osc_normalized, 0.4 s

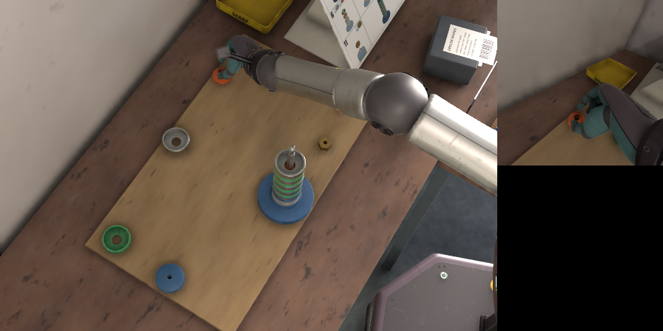R 737 -368 54, 49 7 -87, 15 -99 0, 15, tips 15 26 124, 15 67 125, 7 44 74, -10 40 66, -21 39 60. Camera 515 514 1500, 7 -41 -91, -98 -20 1

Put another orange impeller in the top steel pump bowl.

[0.001, -0.002, -0.083, 0.000, 0.000, 0.000, 0.85, 0.001, 0.017, 0.000, 0.005, -0.035, 0.001, 0.000, 0.000, 0.000, 0.000, 0.000, 0.000, 0.000, 0.000, 0.000]
